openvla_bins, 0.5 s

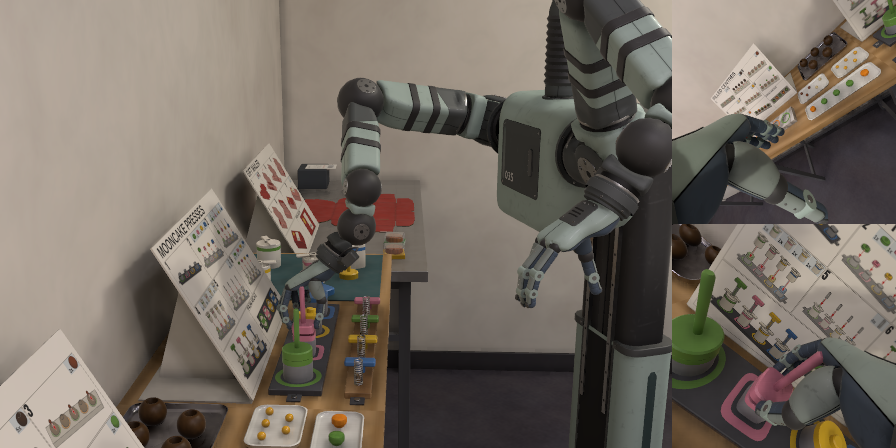R -61 180 1490, 0 100 3, -99 -1 12, 34, tips 13 14 104, 20 61 105, 5 61 105, -8 36 47. L 276 83 1012, 2 96 27, 97 -8 23, 81, tips 13 10 103, 18 -89 104, 3 -89 105, -11 -90 102. Base. Camera 625, -2 -96 -26

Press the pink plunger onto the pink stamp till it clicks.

129 141 131 128 128 128 60 128 134 125 127 126 128 128 125 127 128 128 128 128 128 128 128 128 128 255 128 128 128 128 128 128 128 128 128 128 128 128 128 128 128
